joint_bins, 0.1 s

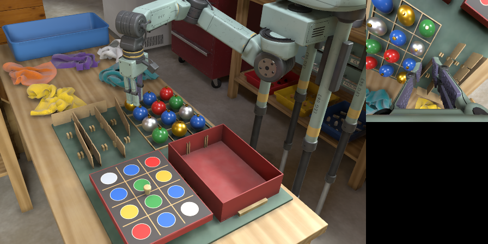R joints 70 110 -81 101 -69 95 -86, 691 -136 156, -1 0 -100, 87 48 -1, 24. Torso joints 574. Base. Camera 1077 774 751, -43 -69 -58, -86 52 2

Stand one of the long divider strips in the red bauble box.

120 128 123 119 127 127 139 52 128 128 128 128
